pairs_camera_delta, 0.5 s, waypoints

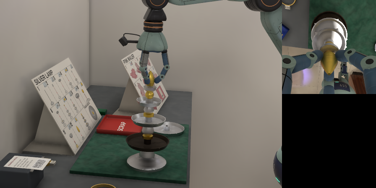R 30 -48 1280, -5 96 27, 49 -21 85, 23, tips 0 -20 146, 17 11 146, -17 9 146. Base. Camera 601, 4 -96 -27

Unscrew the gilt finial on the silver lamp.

position x=+0 y=-1 z=+0 rotation rx=+2.6 ry=-61.2 rz=-16.9 grip=-15 thumb thumb_x=+0 thumb_y=+11 thumb_z=-4 index index_x=-13 index_y=-9 index_z=-7 middle middle_x=+13 middle_y=-7 middle_z=-7 | base forward=+0 left=+0 turn_left=+0.0
